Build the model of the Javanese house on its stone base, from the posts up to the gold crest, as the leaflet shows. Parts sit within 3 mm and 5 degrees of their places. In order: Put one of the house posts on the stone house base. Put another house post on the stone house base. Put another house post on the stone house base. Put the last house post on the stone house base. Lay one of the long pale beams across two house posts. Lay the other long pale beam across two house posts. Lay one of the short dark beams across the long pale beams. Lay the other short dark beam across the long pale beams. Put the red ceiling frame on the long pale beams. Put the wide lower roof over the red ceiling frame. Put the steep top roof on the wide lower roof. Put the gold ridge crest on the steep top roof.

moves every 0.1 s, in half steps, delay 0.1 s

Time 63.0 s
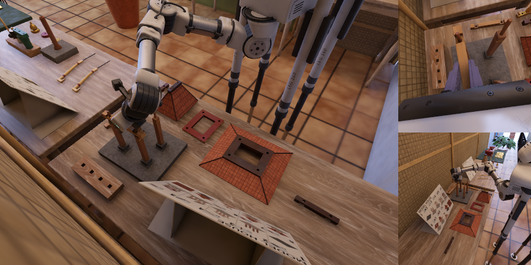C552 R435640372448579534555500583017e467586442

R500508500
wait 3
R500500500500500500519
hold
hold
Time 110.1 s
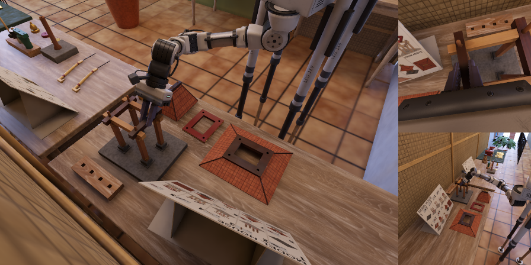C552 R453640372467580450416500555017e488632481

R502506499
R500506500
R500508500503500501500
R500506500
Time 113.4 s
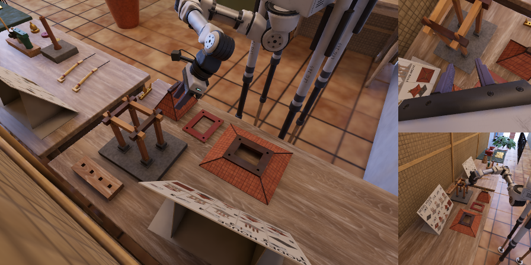C552 R480631387443582495490500599044e489589478

R536554515499538498500e496504459
R538564515501538497500e501490456
R538572515501538497500e502490453
R540578514499538498500e496512452
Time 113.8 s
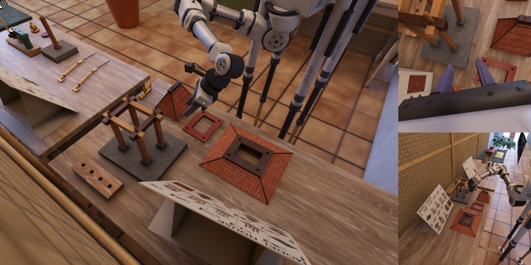C552 R488643390445583511518500598044e489586469

R540586514499538498503e499510448
R538588515501538497500e499516448
R535588517501538497504
R527590519499534498500e496534463
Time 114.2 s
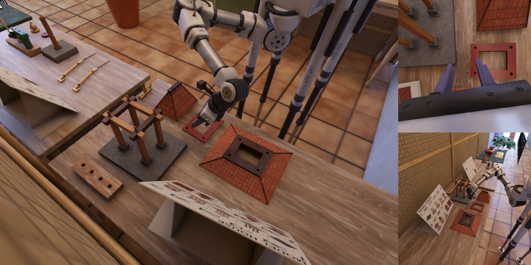C552 R497662393451583526546500589044e488588458

R516586521500528500500e500518468
R504562516500516500500e498514485
R497536511499506498500
R495516507
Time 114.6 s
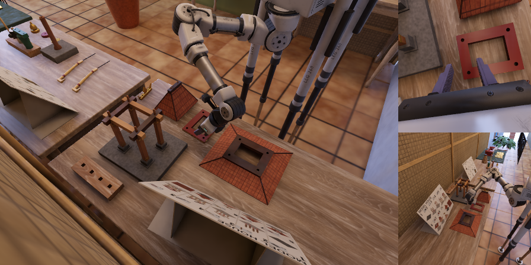C552 R499678397456583533560500580048e487594451

hold
hold
hold
R494512501
R488526507498500501500
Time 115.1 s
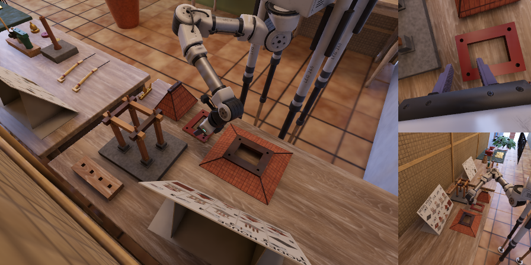C552 R499679397457584533560500580048e487595452

R482540512
R476546515
R478540514
R485528510
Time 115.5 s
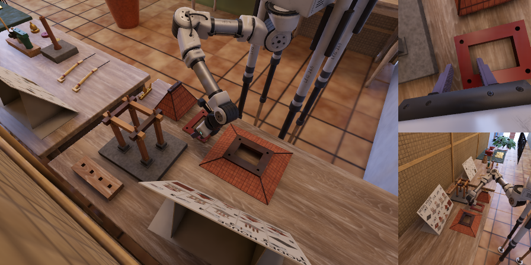C552 R495687400457584533561500580048e486599454

R493514504
hold
R500500500
R501500502500500500460
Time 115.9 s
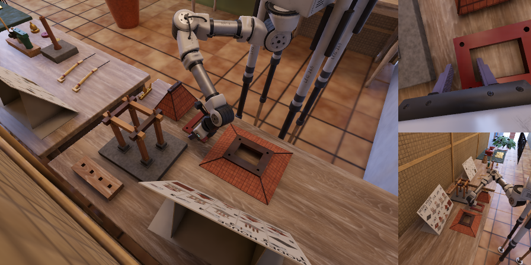C552 R493691401456584533561500580048e486601455

R500500500500500500460
R500500500500500500460
hold
R500500500500500500463
hold
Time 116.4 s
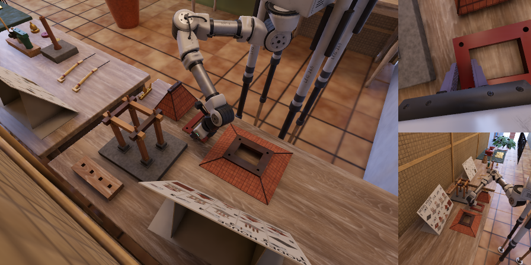C552 R493691401456584533561500580028e486601455

hold
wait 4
R500486500
R500470500
R497448499500496500500
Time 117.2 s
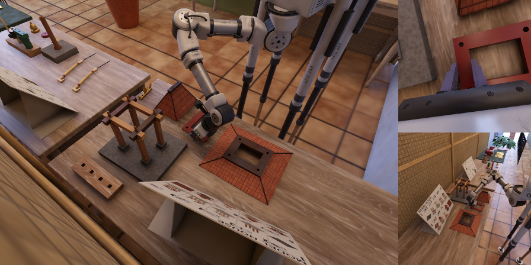C552 R493689401456584533560501580027e486600455

R494428497500488500500
R489410492500478500500
R483400491500470500500
R483398489502464499500e517440550
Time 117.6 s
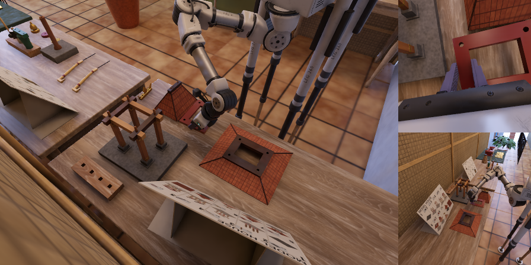C552 R491672400453584527550501586027e488590460

R483400489502462499500e510470556
R480402488501462502500e510478559
R480404488501462502500e509488557
R481410486501462502500e505502550
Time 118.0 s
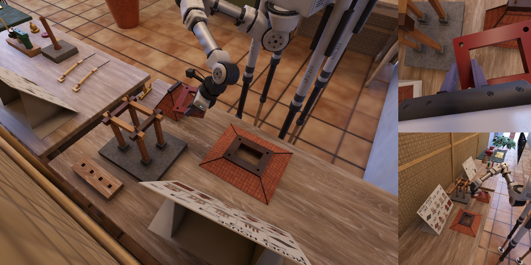C552 R487650398447584513523500597027e491581472

R477418483500462500500e508496548
R473426481500462500500e512490542
R473434481500462500500
R471446477500462500500
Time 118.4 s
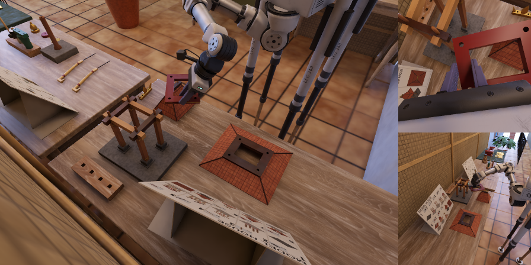C552 R482632394445584497494500600027e493579483

R468454475498462501500
R466464471498462501500
R464472472500462500500
R462482469501462502500
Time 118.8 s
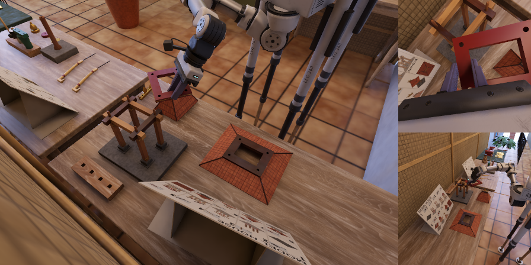C552 R475623389449584481466500594027e494581489

R458490466499462503500
R457498464498462501500
R457504464500462500500
R456506463500462500500
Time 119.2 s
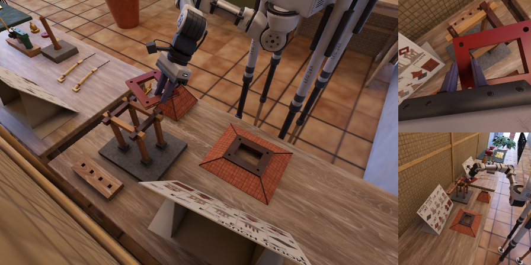C552 R466622382456584468441500580027e492586490

R456508463500462500500
R461514467500466500500
R466518471499470503500
R478520480499478503500
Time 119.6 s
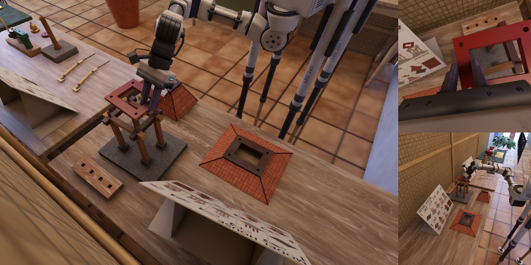C552 R457624374466584457421500562027e489594487

R488518491500490500500
R495512496500496500500
R499506498
R500502500
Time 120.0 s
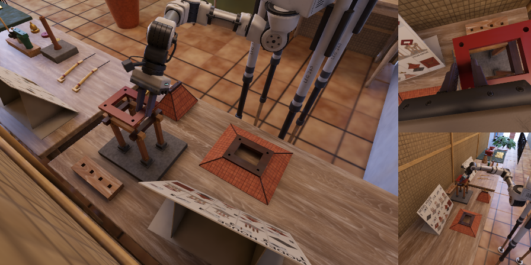C552 R454628372469584454416499555027e488598485

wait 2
R500500500
R500504500
R500506500
R500506500500498500500
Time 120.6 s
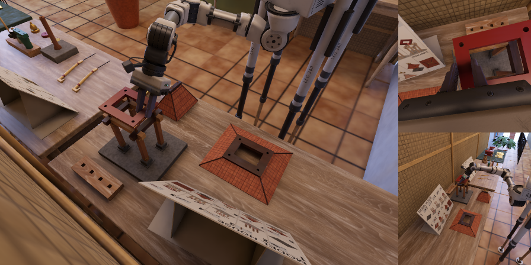C552 R454628372469584454416499555027e488598485

R502506499
R500508500
R500510500
R500510500
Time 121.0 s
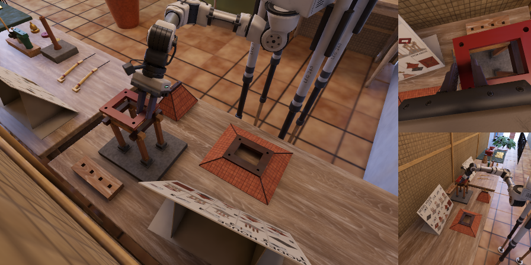C552 R454630372470584454416499554027e488599485

R500510500
R501510502
R501510502
R500510500
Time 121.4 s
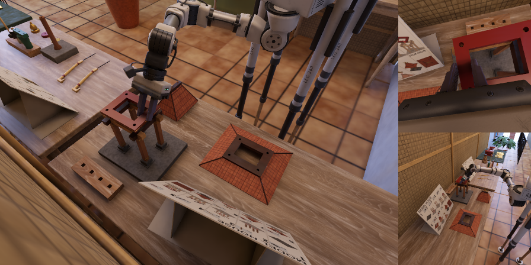C552 R454632372470584454416500554027e488600486

R500510500
R500508500
R500508500
R500510500
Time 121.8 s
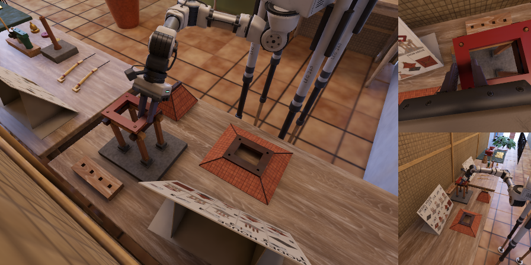C552 R454634372470584454416499554027e488602486

R500510500
R500510500
R500508500
hold
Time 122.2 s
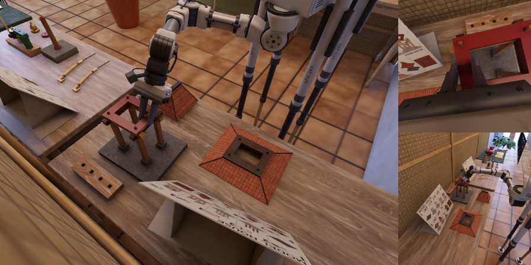C552 R454637372470584454416499554027e487603486

hold
R500502500500500500519
hold
hold
hold
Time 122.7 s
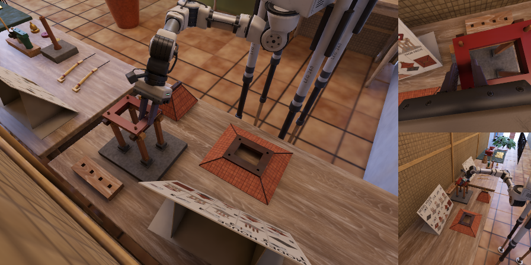C552 R454637372470584454416499554033e487603486

hold
hold
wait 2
R503490505
R510478513
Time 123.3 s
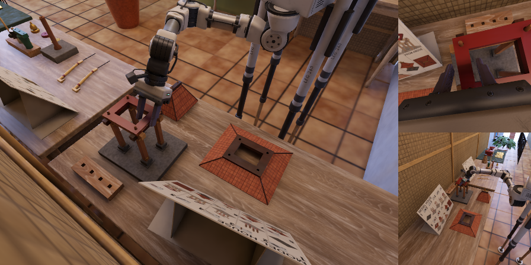C552 R454637372470584454416499554046e487603486

R526462522
R547458527
R570480518
R590510505
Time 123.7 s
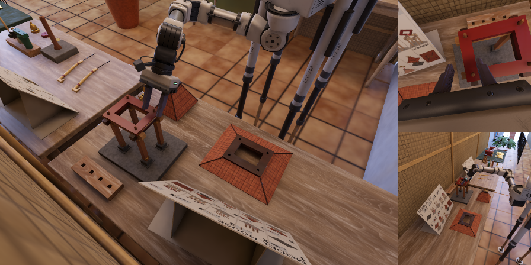C552 R460630376470584454416499554046e489599490

R598528498
R598536496500502500503
R597536494
R599536493
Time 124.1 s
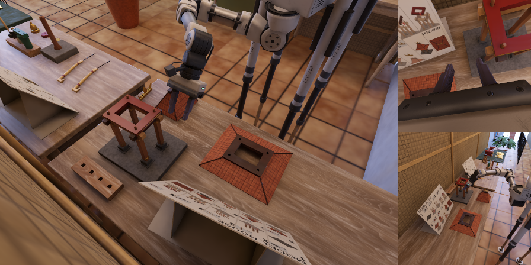C552 R483636376469583454417499555046e490597492

R600536495
R598536496
R597536494
R597536494
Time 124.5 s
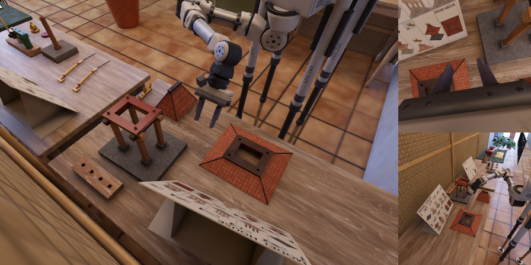C552 R504644374469583454417499555049e488597485

R597536494
R597536494
R596536492
R595536486500500500503
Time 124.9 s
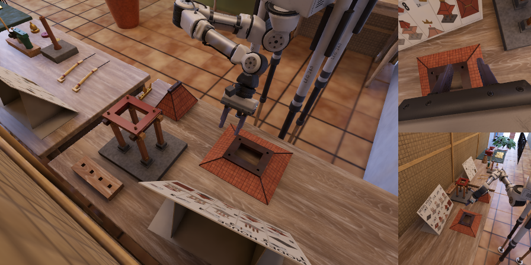C552 R526652372469583454417499555049e486596470

R595536482
R595536482
R595536486
R594538491
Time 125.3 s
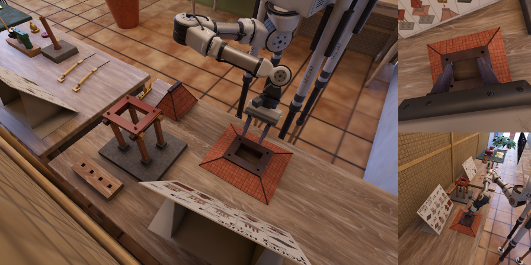C552 R547659368469583454417499555052e488598445

R580544499
R560550501
R530542497
R510530492
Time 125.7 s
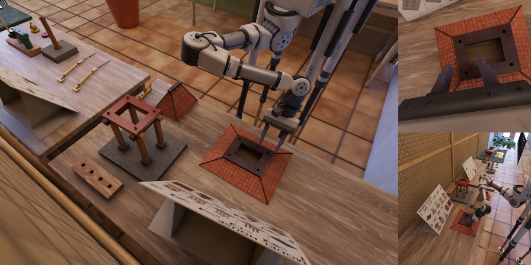C552 R562669367469583454417499555052e496604423

R499514494
R499504498
hold
hold
R500506496
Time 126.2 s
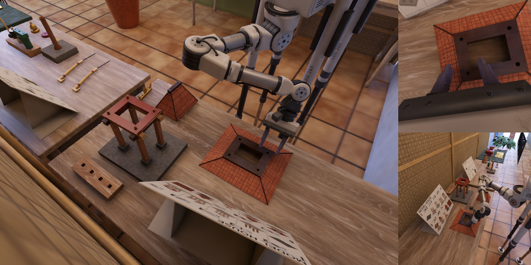C552 R562672366469583454417499555052e496606420

R496512489500502500500
R492524482
R491534475
R489536476
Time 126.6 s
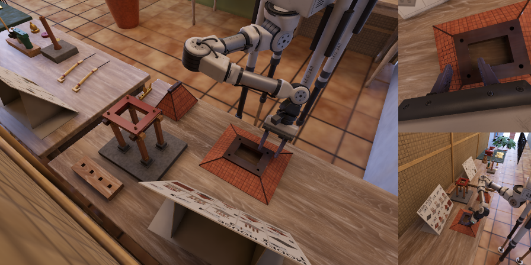C552 R561675364468583454417499556052e497608420

R489532481
R492524486
R495516491
R497510495
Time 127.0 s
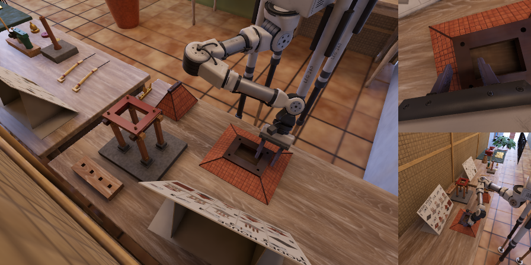C552 R559682359468583454417499556052e497611419

hold
hold
R500498500500500500460
R500498500500500500460
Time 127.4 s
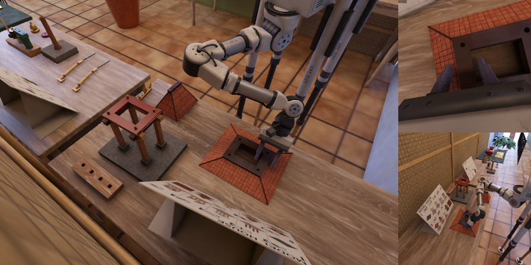C552 R559683359468583454417499556052e497612419

R498500501500500500460
hold
R500500500500500500460
R502500499500500500465
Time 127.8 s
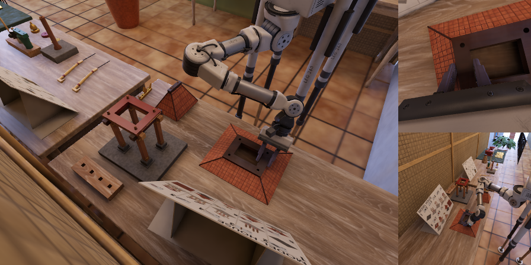C552 R559683359468583454417499556031e497612419

hold
R500500500
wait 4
R500488500
R500472500
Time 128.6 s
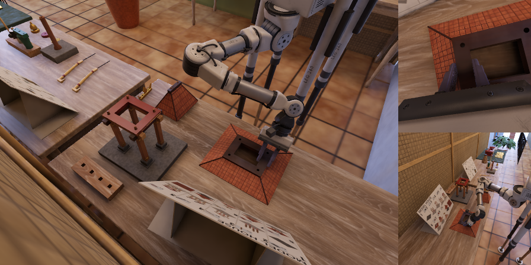C552 R559683359468583454417499556031e497612419

R496450500
R489430501
R476414502e487446535
R465404503e481438552
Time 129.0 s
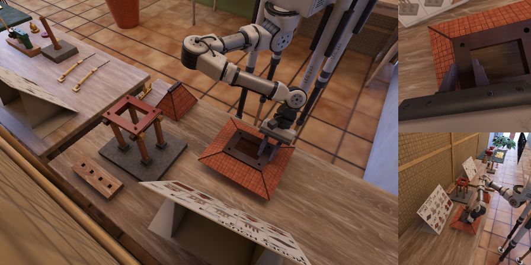C552 R557671359469583454417500556031e495607422

R459402504
R456402504
R455402502
R454402503
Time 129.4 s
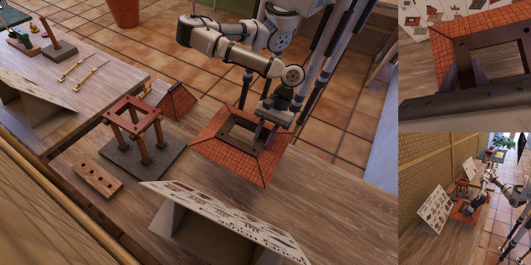C552 R548649360469583454417500556031e492595435

R450404505
R444408506
R435416506
R426424507
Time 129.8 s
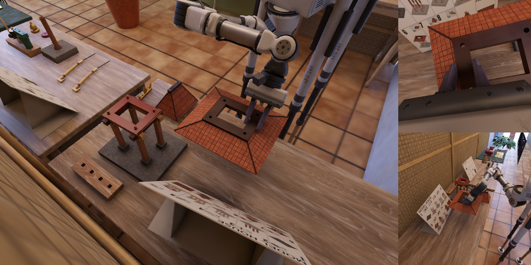C552 R537629362469583454417500556031e490588449

R415438508
R406450509
R400464510
R397478509
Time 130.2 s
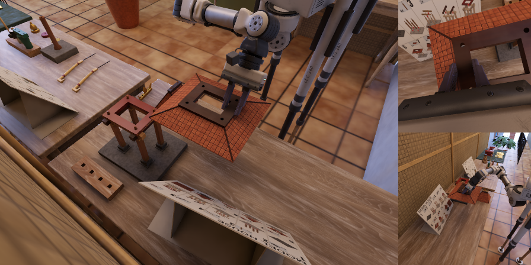C552 R518616364469583454417500556031e488588463

R396490510
R394496511
R392500512
R394502511498500501500
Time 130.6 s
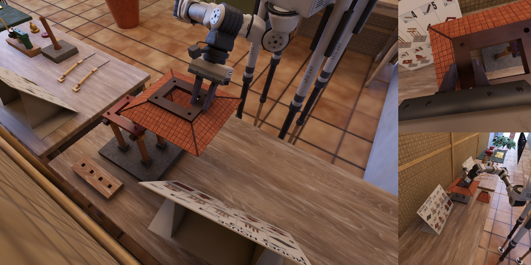C552 R495614367469583454417500556031e487593474

R395504513
R395506513501500502500e497528515
R394510511e497528511
R400516510e499520510
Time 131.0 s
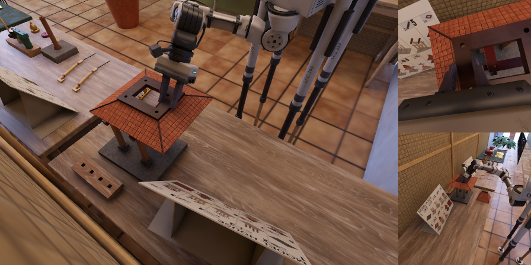C552 R471616369470583454416500555031e487600480

R418532509e499526510
R439544506e499530510
R467540502
R489526501
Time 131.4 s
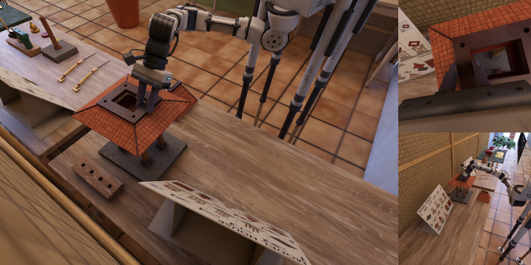C552 R455623371470583454417500555031e486606482

R498512501
R500506500
hold
R502500499
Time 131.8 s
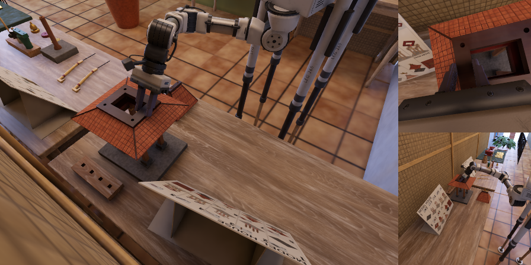C552 R454626371469583454417500555031e486608482

hold
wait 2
R500502500
R500504500501498502500
R500506500
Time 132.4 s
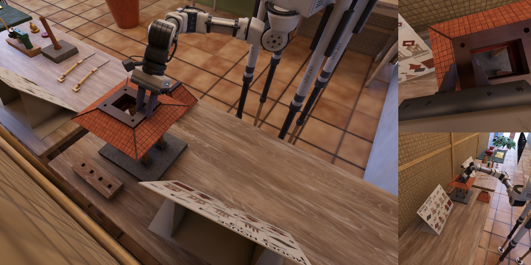C552 R454627371469583454417500555031e486608482

R501506502
R501506502
R500506500
R500508500
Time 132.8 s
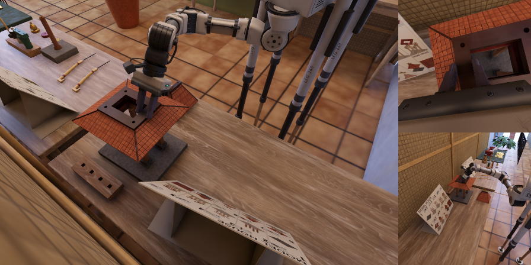C552 R454629371469583454416499555031e486609483

R500508500
R500508500
R501508502
R501508502
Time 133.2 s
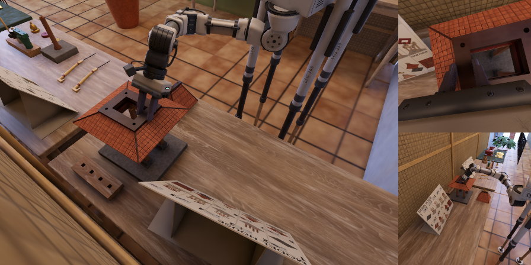C552 R454631371469583454416499555031e486610483

R500508500
R500508500
R500508500
hold
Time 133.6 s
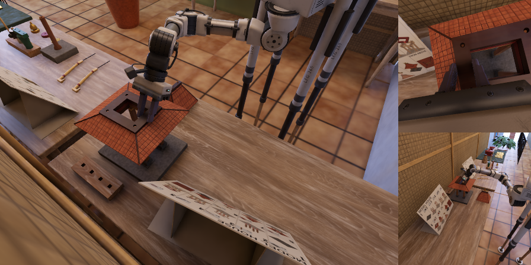C552 R454633371469583454416499555031e486611483

hold
hold
R500502500500500500519
hold
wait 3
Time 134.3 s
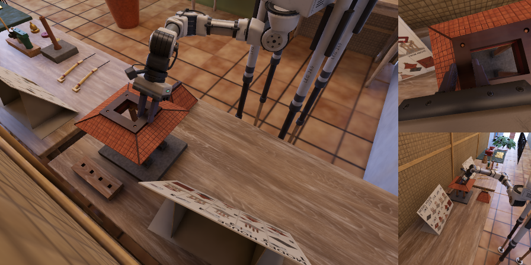C552 R454633371469583454416499555032e486611483

hold
hold
hold
R504490507
R509478516
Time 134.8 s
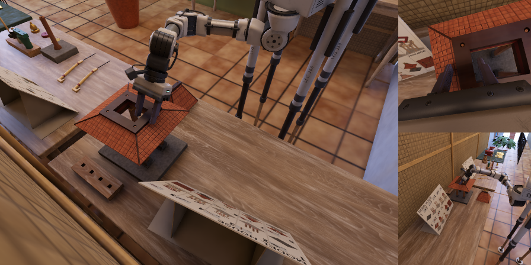C552 R454633371469583454416499555050e486611483

R517462534
R523458554500500500497
R527476577
R526504593
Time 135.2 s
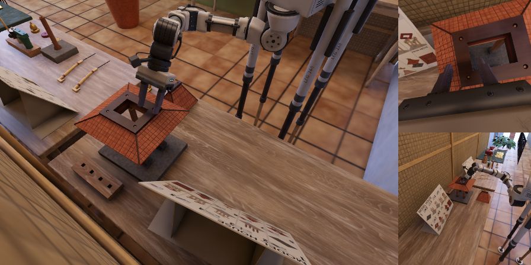C552 R458626378469583454416499555050e488609490

R525522598500502500500
R523528599
R523530599
R524530601499502498497
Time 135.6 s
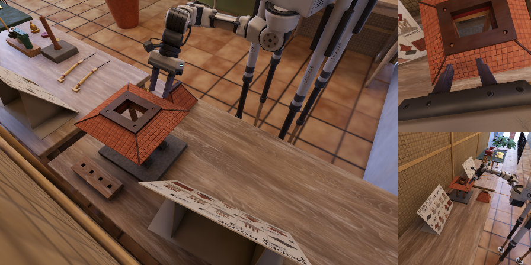C552 R464629399468583454417499556047e496614509

R524530601e565548580
R523530599
R523530599
R523530599500502500497
